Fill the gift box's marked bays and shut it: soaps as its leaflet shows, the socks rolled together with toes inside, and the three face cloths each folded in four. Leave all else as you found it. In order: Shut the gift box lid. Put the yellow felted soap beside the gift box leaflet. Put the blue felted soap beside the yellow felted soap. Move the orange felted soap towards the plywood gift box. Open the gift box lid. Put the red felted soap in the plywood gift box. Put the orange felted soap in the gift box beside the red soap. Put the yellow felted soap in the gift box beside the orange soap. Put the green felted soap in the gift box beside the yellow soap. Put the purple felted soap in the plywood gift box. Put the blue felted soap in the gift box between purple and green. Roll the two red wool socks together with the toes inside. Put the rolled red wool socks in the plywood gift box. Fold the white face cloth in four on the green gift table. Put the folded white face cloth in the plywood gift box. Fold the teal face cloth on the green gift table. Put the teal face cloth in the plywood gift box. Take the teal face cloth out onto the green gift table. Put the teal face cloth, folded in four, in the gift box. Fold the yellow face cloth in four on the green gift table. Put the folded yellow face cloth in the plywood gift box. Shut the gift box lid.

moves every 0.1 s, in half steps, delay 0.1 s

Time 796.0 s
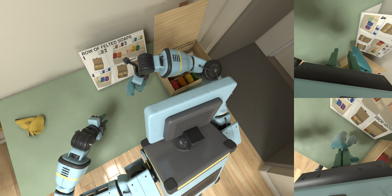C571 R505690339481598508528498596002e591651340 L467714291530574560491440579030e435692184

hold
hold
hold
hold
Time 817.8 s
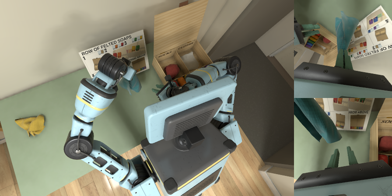C571 R534699333449574544567502574025e625661353 L497662340523588541412500548002e455651256

R479502496500484500500 L504500505500482500500
R476502495500482500500 L504500505500482500500
R479502496501482502500 L506500504502484499500e504498505
R479502496501482502500 L504500505502484499500
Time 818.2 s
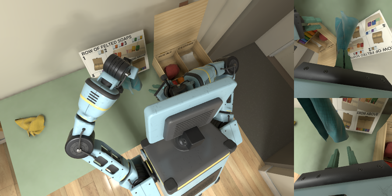C571 R530699332445574538558501581025e624663354 L498662340518588543407500538002e456650257

R479502496500482500500 L504500505500484500500e504504509
R478502494500484500500 L504500505500484500500
R476500495501484502500 L504500505500484500500
R476500495503482501500 L503500503500484500500
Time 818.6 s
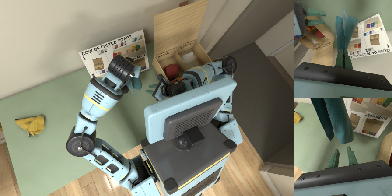C571 R524700331439574530545501589025e623666355 L500662342512588546403500525002e457650258

R479502496502482499500 L503500503500482500500e508498508
R479502496500482500500e496504502 L504500505500482500500
R481502497500484500500 L504500505500484500500e507502512
R486500497500488500500 L505498502500488500500
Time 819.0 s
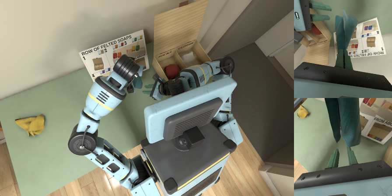C571 R519700330436573522533500595025e622668355 L500662342506588547401500512002e459649260

R490502496500492500500 L503500501500492500500
R493500499500496500500
hold
R500500500
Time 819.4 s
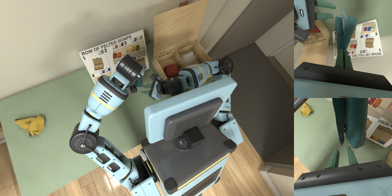C571 R517700330435574519528500596025e621669356 L501662343504588547400500507002e460649261

hold
hold
hold
hold
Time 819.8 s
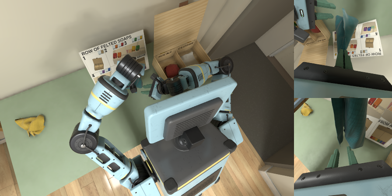C571 R517700330435574519528500596025e621669356 L501662343504588547400500507002e460649261

hold
hold
hold
hold
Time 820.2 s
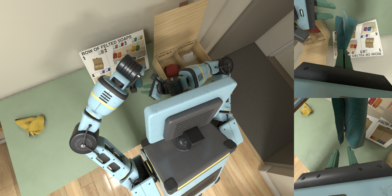C571 R517700330435574519528500596025e621669356 L501662343504588547400500507002e460649261

hold
hold
hold
hold
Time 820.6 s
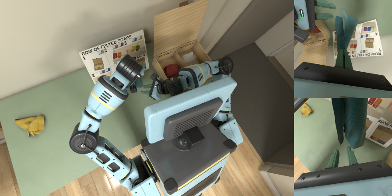C571 R517700330435574519528500596025e621669356 L501662343504588547400500507002e460649261

hold
hold
hold
hold
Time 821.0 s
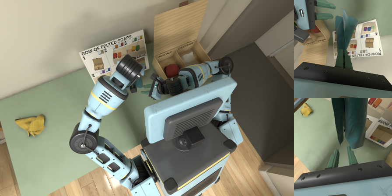C571 R517700330435574519528500596025e621669356 L501662343504588547400500507002e460649261

hold
hold
hold
hold
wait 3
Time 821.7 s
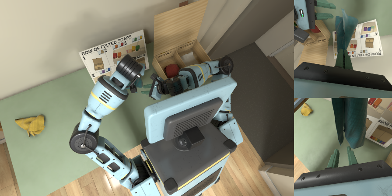C571 R517700330435574519528500596025e621669356 L501662343504588547400500507002e460649261

R495508498502498506500
R490516496503496512500
R485522495503496516500
R481526495504494520500
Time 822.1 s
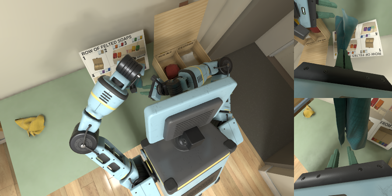C571 R516702329431570519526500596025e621671356 L501662343504588547400500507002e460649261

R479528496504494520500
R477526497504496516500
R474524500
R473522503501498502500
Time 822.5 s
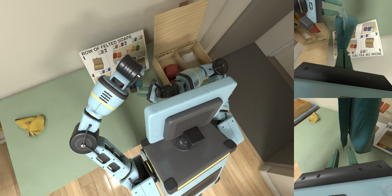C571 R511708329422559518522500597025e620679358 L501662343504588547400500507002e460649261

R476516506
R484508504
R493504503
hold
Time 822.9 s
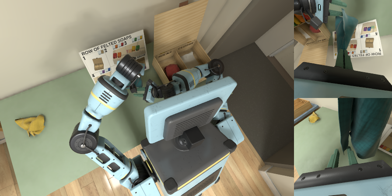C571 R506711330421559518522500598025e616682359 L501662343504588547400500507002e460649261

hold
hold
R500500500500500500495
hold
R500500500500500500495
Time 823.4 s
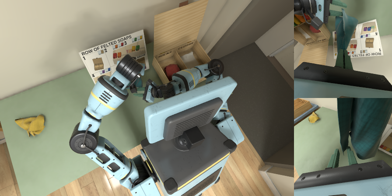C571 R506711330421559518522500598020e616682359 L501662343504588547400500507002e460649261

hold
R500500500500500500495
hold
R500500500500500500497
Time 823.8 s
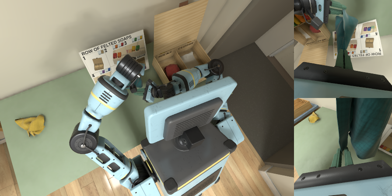C571 R506711330421559518522500598010e616682359 L501662343504588547400500507002e460649261

hold
R500500500500500500497
hold
hold
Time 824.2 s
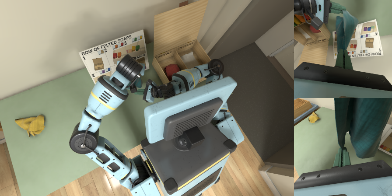C571 R506711330421559518522500598002e616682359 L501662343504588547400500507002e460649261

hold
hold
R500500500500500500505
hold
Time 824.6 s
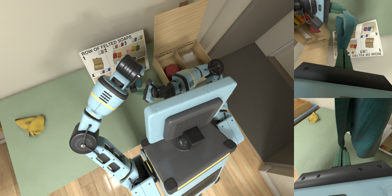C571 R506711330421559518522500598002e616682359 L501662343504588547400500507002e460649261

hold
hold
hold
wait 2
R515496500502500495500 L492502490497502499500
